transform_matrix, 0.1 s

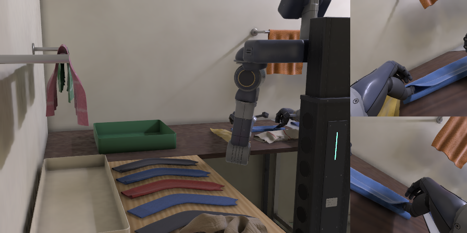R 542 -197 36, 64 12 -76, 77 -1 64, 17, tips 15 31 124, 21 63 125, 4 63 125, -13 63 122, -27 64 110. L 544 24 37, 62 -26 -74, -77 0 -64, 16, tips 15 -31 124, 21 -63 125, 4 -63 125, -13 -63 121, -28 -64 110. Base. Camera -1286 880 468, 95 -26 -19, -26 -96 0
right matrix: -0.070 0.767 0.638 0.542 0.993 -0.005 0.115 -0.197 0.092 0.642 -0.761 0.036; gripper: 0.017; thumb: 0.015 0.031 0.124; index: 0.021 0.063 0.125; middle: 0.004 0.063 0.125; ring: -0.013 0.063 0.122; little: -0.027 0.064 0.110
left matrix: -0.169 -0.766 0.620 0.544 -0.965 0.000 -0.263 0.024 0.201 -0.642 -0.739 0.037; gripper: 0.016; thumb: 0.015 -0.031 0.124; index: 0.021 -0.063 0.125; middle: 0.004 -0.063 0.125; ring: -0.013 -0.063 0.121; little: -0.028 -0.064 0.110
base: 0.000 0.000 0.000

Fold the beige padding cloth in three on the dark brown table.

right matrix: -0.071 0.767 0.638 0.534 0.993 -0.005 0.116 -0.196 0.092 0.642 -0.761 0.037; ring: -0.013 0.062 0.121
left matrix: -0.169 -0.767 0.619 0.536 -0.965 0.001 -0.263 0.024 0.201 -0.642 -0.740 0.039; index: 0.021 -0.062 0.125; little: -0.028 -0.065 0.110
